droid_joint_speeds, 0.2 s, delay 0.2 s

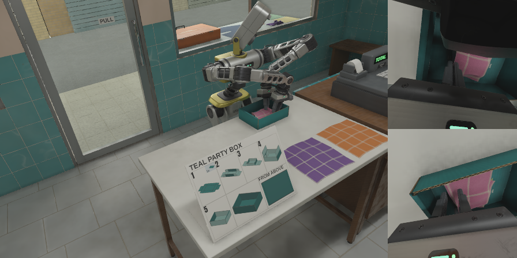R joints 105 0 -110 91 -67 81 83, 352 30 879, -14 -17 -98, 2 -99 17, 26. L joints 115 16 -118 139 71 -59 129, 281 23 870, 26 -16 -95, 1 -99 17, 2. Torso joints 348. Base. Camera 1422 -1055 1732, -76 37 -54, 50 86 -10

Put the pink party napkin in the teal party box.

[-0.01, -0.02, 0.00, -0.04, 0.00, 0.01, -0.01, 0.77, 0.00, 0.00, 0.00, 0.00, 0.00, 0.00, 0.00, 0.81, 0.000, 0.000, 0.000, 0.00]
